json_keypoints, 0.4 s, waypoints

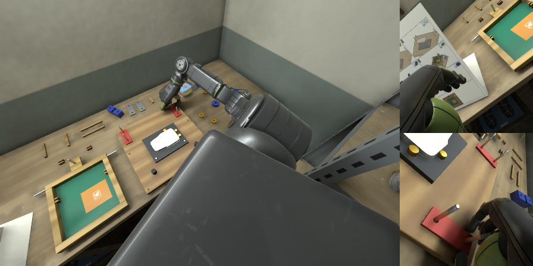R 460 -414 816, 8 -5 -100, 34 94 -2, 20, tips 18 21 107, 17 69 108, 7 45 63, -10 42 56, -22 42 51. L 331 357 969, -1 -1 -100, -91 42 0, 96, tips 15 12 123, 21 -106 124, 4 -106 125, -13 -107 122, -28 -104 102. Base. Head -57 57. Camera 59 -59 1382, 29 -45 -84, -84 -54 0
{"right": {"points": [449.6, -407.3, 935.4, 452.8, -432.7, 816.4, 466.4, -394.9, 815.5], "thumb": [17.6, 21.5, 107.3], "index": [16.9, 68.6, 108.4], "middle": [6.6, 44.8, 62.7], "ring": [-10.2, 41.6, 56.1], "little": [-21.9, 41.6, 50.6]}, "left": {"points": [331.9, 357.7, 1088.9, 278.5, 381.4, 969.1, 383.8, 332.7, 968.8], "thumb": [15.0, 12.0, 123.1], "index": [21.1, -105.7, 124.2], "middle": [4.0, -106.2, 125.3], "ring": [-12.6, -106.9, 121.5], "little": [-28.2, -104.4, 102.2]}, "base": [0.0, 0.0, 0.000], "head": [-0.999, 1.001]}

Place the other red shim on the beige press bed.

{"right": {"points": [450.1, -407.4, 985.1, 452.8, -434.9, 866.2, 467.8, -393.2, 865.2], "thumb": [16.6, 19.7, 106.3], "index": [16.3, 74.2, 107.5], "middle": [6.5, 43.5, 75.2], "ring": [-10.2, 41.0, 63.0], "little": [-21.5, 39.7, 56.7]}, "left": {"points": [331.5, 357.6, 1089.0, 278.3, 381.4, 969.2, 383.5, 332.7, 968.9]}, "base": [0.1, 0.1, 0.000], "head": [-0.999, 0.999]}
